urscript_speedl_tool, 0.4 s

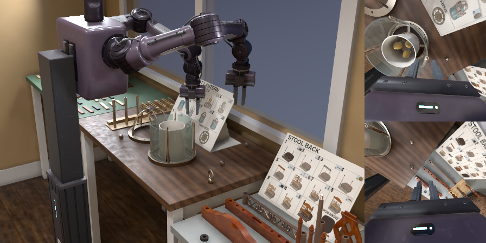R 224 622 1715, 0 100 0, 97 0 -23, 18. L 46 759 1961, 0 100 0, 99 0 -14, 32. Base. Camera 990, 0 38 92, 100 0 0

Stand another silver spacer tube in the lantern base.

speedl(in_tool([-0.002, 0.001, 0.000, 0.00, 0.00, 0.00]), a=5) # right
rq_move(214) # right
speedl(in_tool([-0.002, 0.000, 0.000, 0.00, 0.00, 0.00]), a=5) # left
rq_move(180) # left
set_base([-0.027, -0.075, 0.420])
